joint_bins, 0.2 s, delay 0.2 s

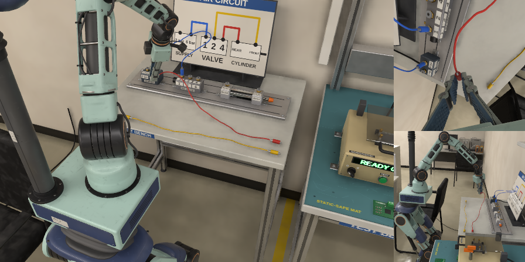R joints -30 29 -29 105 45 47 25, 547 152 139, 16 32 -93, -74 -58 -33, 12. Torso joints 322. Camera -519 -489 911, 70 30 -65, 39 -92 -1

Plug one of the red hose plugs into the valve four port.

128 124 128 132 121 112 108 11 128
